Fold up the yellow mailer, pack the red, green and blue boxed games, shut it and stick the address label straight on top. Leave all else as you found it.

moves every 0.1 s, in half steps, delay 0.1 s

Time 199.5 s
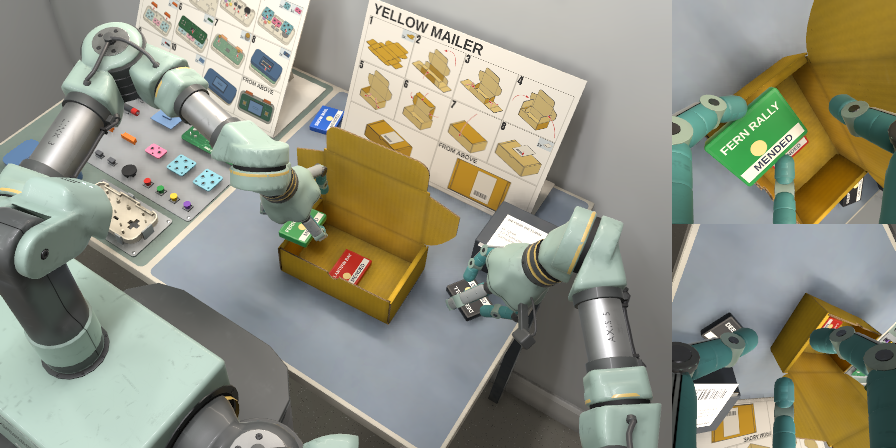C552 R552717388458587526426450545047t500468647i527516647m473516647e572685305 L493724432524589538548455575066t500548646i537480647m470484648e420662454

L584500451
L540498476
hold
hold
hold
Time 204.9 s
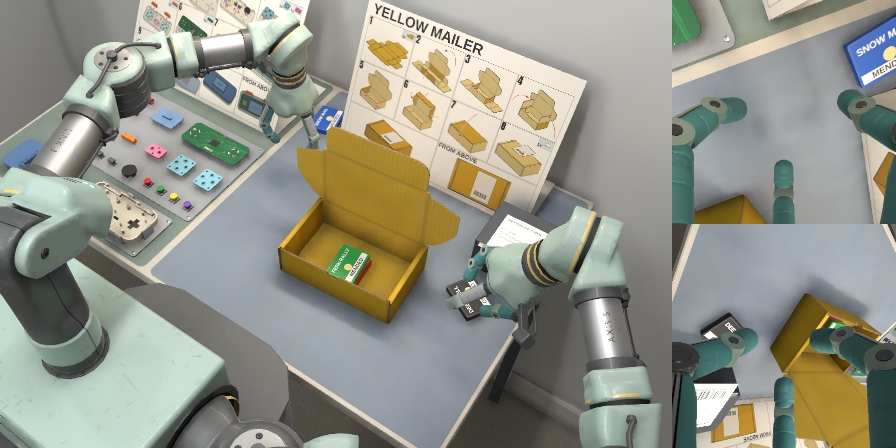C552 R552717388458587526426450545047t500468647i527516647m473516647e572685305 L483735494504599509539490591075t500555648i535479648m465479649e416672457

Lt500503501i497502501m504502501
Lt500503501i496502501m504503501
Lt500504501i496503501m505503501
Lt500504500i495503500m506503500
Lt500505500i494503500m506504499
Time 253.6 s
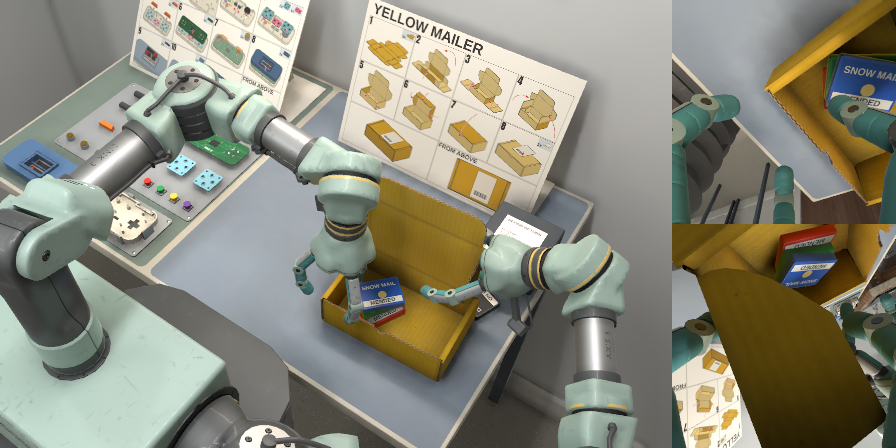C552 R545721405432558545430430485100t500442647i550529646m450529646e569701311 L502727397494600492564510576078t500547646i541477647m459477647e448669441

R497494493498496502500
R499494494498496502500
hold
hold
R496498499
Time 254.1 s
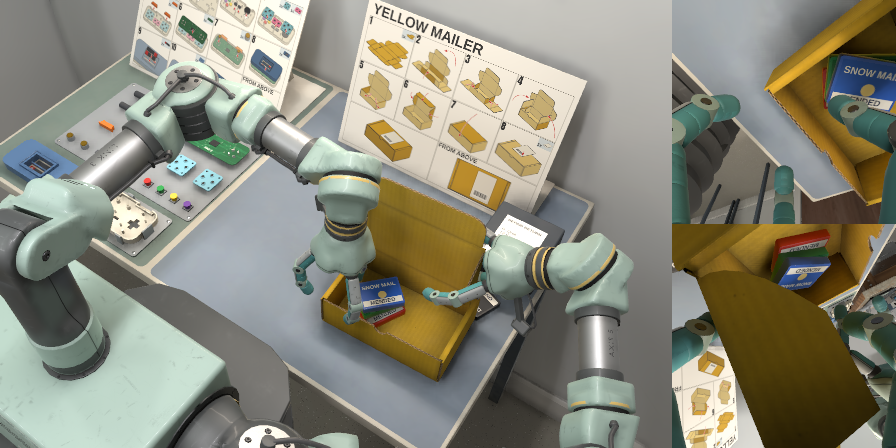C552 R545721404430558543431429484100t500442647i550529646m450529646e570700311 L502727397494600492564510576078t500547646i541477647m459477647e448669441

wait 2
L498504489510490492500t500495500i496503500m504502500
L498510481517480485500
L499516477520476484500t500495500i496502500m504502500
L498520481517480487500t500495500i495502500m504503500
L498524489t500495500i495502500m505503500
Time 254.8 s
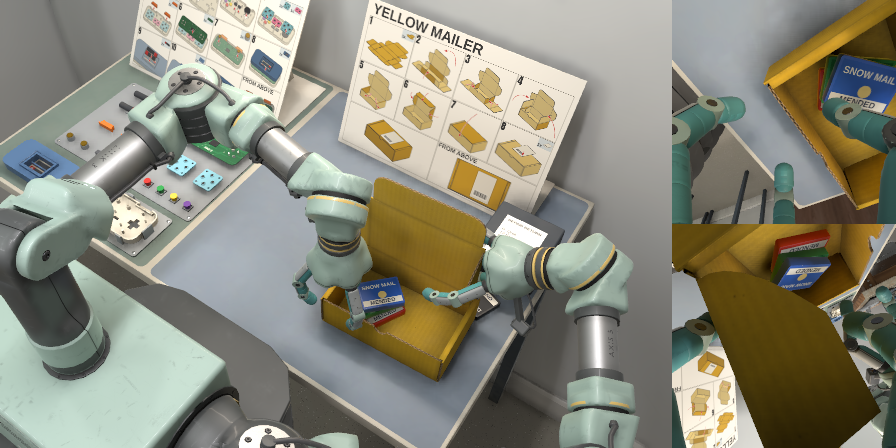C552 R545721404430558543431429484100t500442647i550529646m450529646e569700311 L503730394501600501556498583069t500542647i537479647m463479647e449669440

L499528496505496497500t500495500i495503500
L498528500t500495500i495503500m505502500
L498530502t500495500i495503500m505503500
L498530502t500495500i495503500m505503500
L498530502t500495500i495503500m505503500
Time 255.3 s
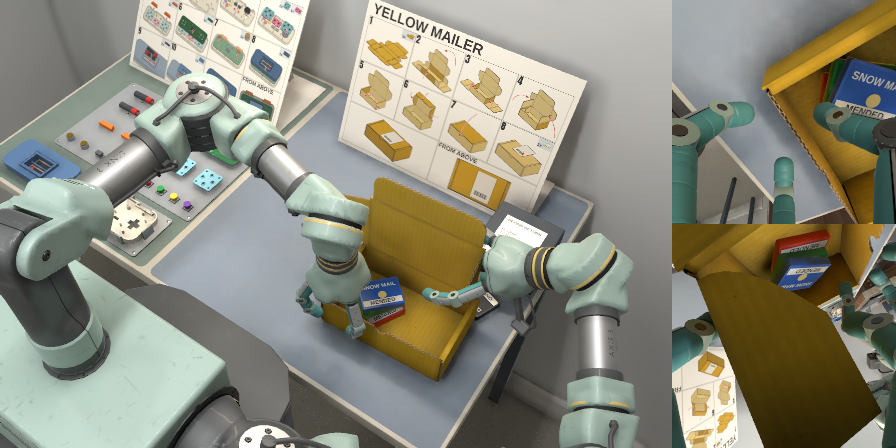C552 R545721404430558543431429484100t500442647i550529646m450529646e569700311 L503737394503600505553494585053t500534647i529483647m470482647e450673439

L500528502t500495500i495503500m505503500
L498526500t500495500i495503500m505503500
L498516500t500495500i495503500m505503500
Lt500495500i495503500m505503500
L498500500t500495500i495503500m505503500
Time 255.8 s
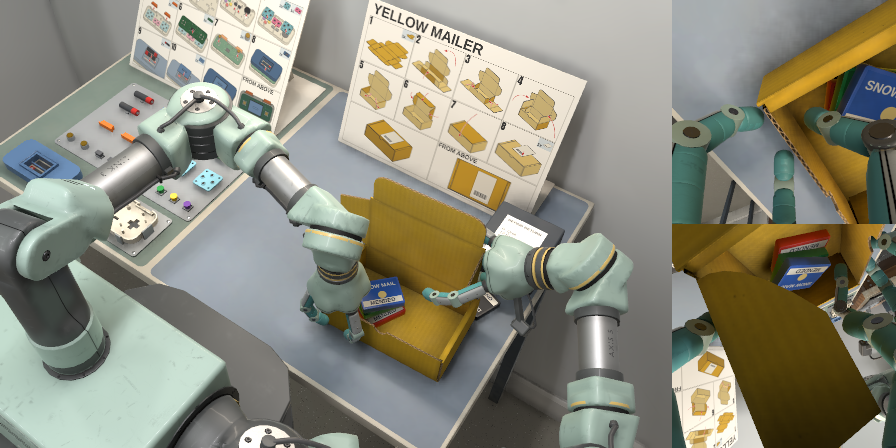C552 R545721404430558543431429484100t500442647i550529646m450529646e569700311 L503742394503600505553494585036t500526647i522487647m477487647e451677439

Lt500495500i495503500m505503500
Lt500495500i495503500m505503500
L498496500t500495500i495503500m505503500
Lt500495500i495503500m505503500
L496498499t500495500i495503499m505503499
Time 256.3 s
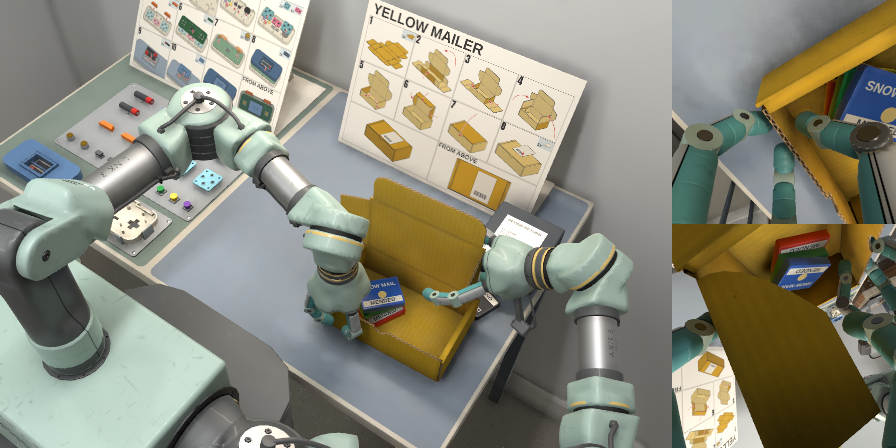C552 R545721404430558543431429484100t500442647i550529646m450529646e569700311 L503743394503600505553494585020t500518647i515491647m484491647e451677439

L496498499t500495500i495503499m505503499
Lt500495500i495503500m505503500
Lt500501500m504502500
Lt500501500i496503500m504502500
Li495503500m505503500
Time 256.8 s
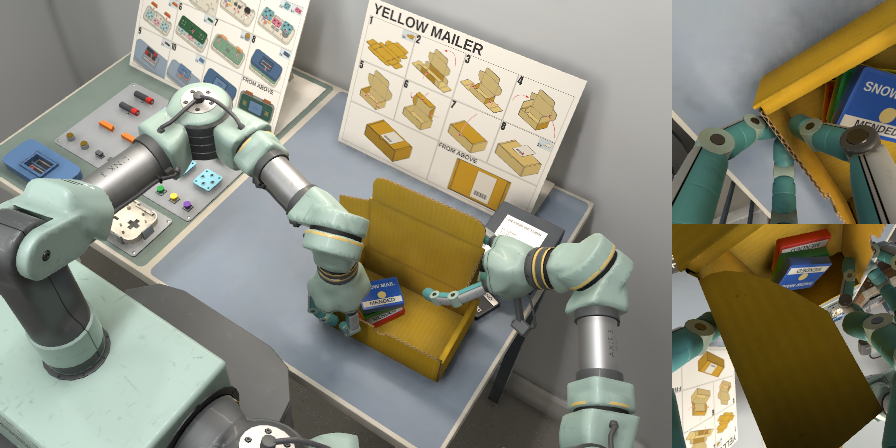C552 R545721404430558543431429484100t500442647i550529646m450529646e569700311 L503743394503600505553494585007t500514647i509495647m490494647e451677439

L498496500i495503500
Lm505503500
L498498500t500487494i484509489m516509490e502510498
Lt500474485i470517473m529516474
Lt500467477i462521458m537520459
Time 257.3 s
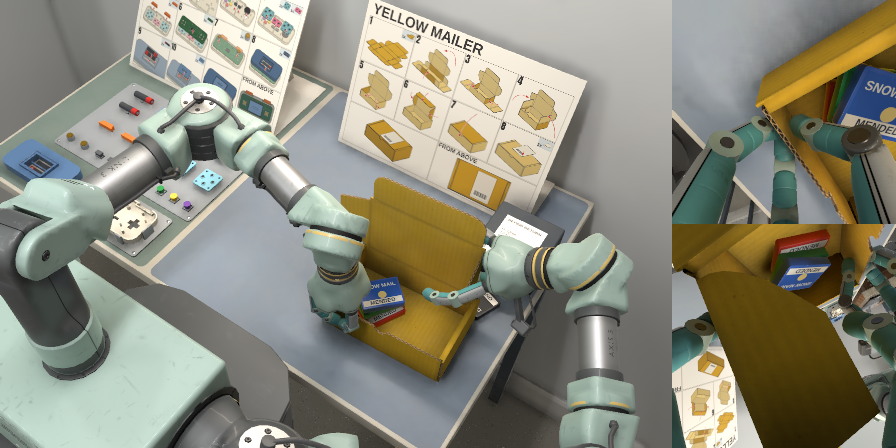C552 R545721404430558543431429484100t500442647i550529646m450529646e569700311 L503743394503600505553494585000t500512646i505498647m494498647e451677439

Lt500469478i463520460m536520461
hold
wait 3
L498496502
hold
hold
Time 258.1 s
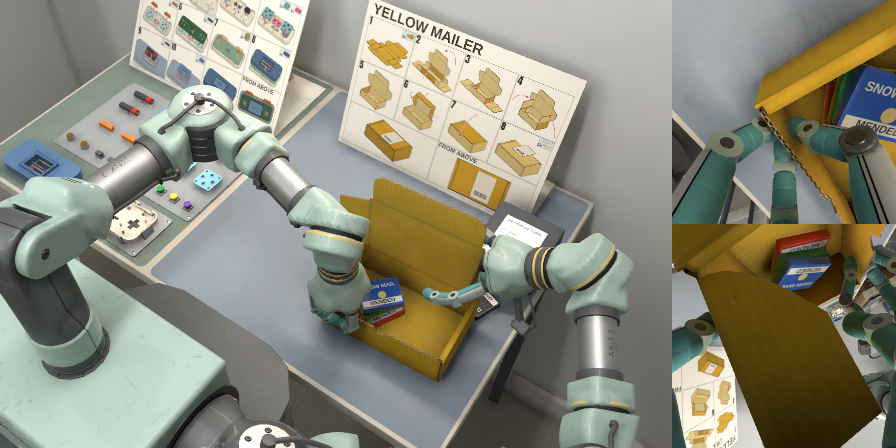C552 R545721404430558543431429484100t500442647i550529646m450529646e569700311 L503743394503600505553495585000t500511646i505498647m495498646e451678439

hold
R501494496 L491496502
R508492493 L484496507
R510492490 L468496518
R510492490 L456496525
R510492490 L449496530
